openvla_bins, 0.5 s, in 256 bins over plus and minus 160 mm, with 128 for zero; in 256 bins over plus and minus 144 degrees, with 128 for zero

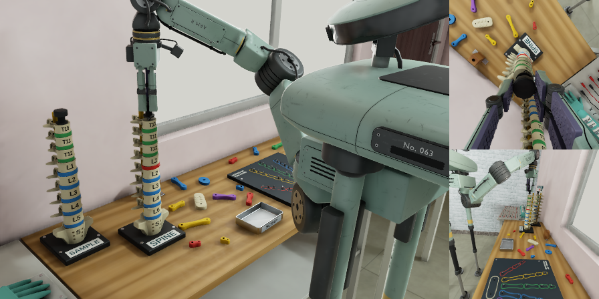R -187 -119 1078, -4 92 40, 4 40 -91, 30. Base. Camera 720, 3 -92 -39

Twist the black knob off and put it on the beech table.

129 124 125 128 128 128 41 128 128 128
